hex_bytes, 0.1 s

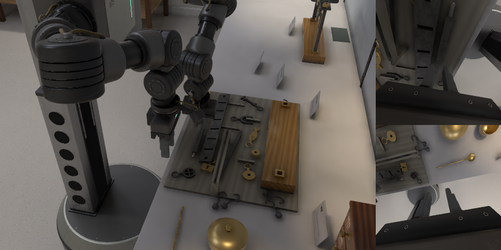R -49 666 718, 1 100 0, -22 0 -98, 36. L 49 842 1026, 6 97 24, -97 0 25, 21. Base. Camera 1647, 0 64 77, 100 -1 0

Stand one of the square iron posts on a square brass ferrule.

7FB8007FF800800800AD5800800800800800800CF2800800800
